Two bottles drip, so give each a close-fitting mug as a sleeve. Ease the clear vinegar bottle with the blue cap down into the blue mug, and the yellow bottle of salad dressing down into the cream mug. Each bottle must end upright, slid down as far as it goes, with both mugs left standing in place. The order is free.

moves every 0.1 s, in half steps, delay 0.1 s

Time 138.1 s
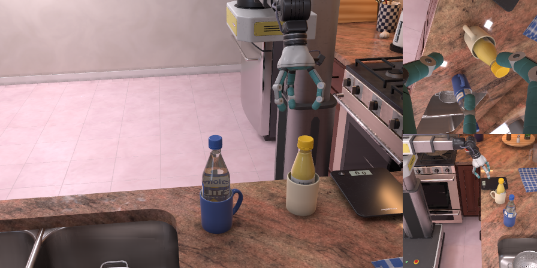C526 R556614518502593464506464407078t500453646i541523647m459523647e554557565

hold
hold
hold
hold
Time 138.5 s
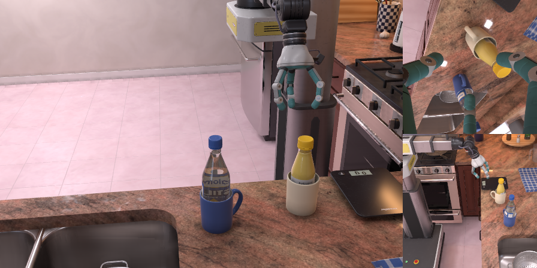C526 R556614520502593464506464407078t500453646i541523647m459524647e555557566

hold
hold
hold
hold
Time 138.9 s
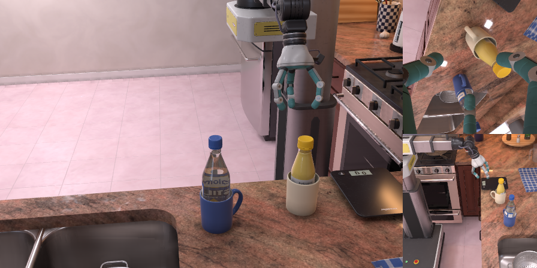C526 R556614520502593464506464407078t500453646i541523647m459524647e555557566

hold
hold
hold
hold
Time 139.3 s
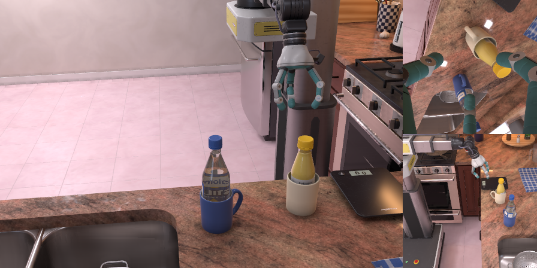C526 R556614520502593464506464407078t500453646i541523647m459524647e555557566

done
